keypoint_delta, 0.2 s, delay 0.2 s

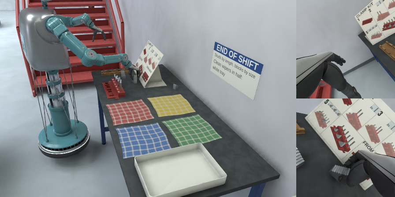R -96 798 1763, 0 100 0, 90 0 44, 19, tips 15 29 124, 21 63 125, 4 63 125. L -439 585 2132, 0 100 0, -84 0 -55, 96, tips 15 12 123, 21 -106 124, 4 -106 125. Base. Camera 834, 1 49 87, 100 -2 0

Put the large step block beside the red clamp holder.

R500475500514499508487499495t502526491i499484494m500493497 L500500500
